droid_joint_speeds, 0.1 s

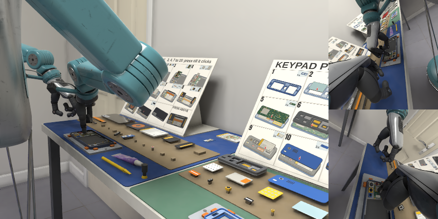R joints 53 13 -89 105 27 -61 35, 330 101 23, 0 1 -100, 48 88 1, 0, tips 22 44 80, 18 47 124, 6 44 74. L joints 14 72 -47 132 48 -39 3, 308 222 41, 0 0 -100, -59 81 0, 7, tips 18 -31 106, 18 -63 107, 6 -43 74. Torso joints 335. Base. Camera 24 -680 252, 61 77 -19, 78 -62 4

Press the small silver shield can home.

[-0.04, 0.00, -0.02, -0.06, -0.04, 0.05, -0.01, 1.00, 0.000, 0.000, 0.000, 0.000, 0.000, 0.000, 0.000, 0.000, 0.000, 0.00, 0.00, 0.00, 0.00, 0.00, 0.00, 0.00, 0.93, 0.000, 0.000, 0.000, 0.000, 0.000, 0.000, 0.000, 0.000, 0.000, -0.001, 0.000, 0.000, 0.00]
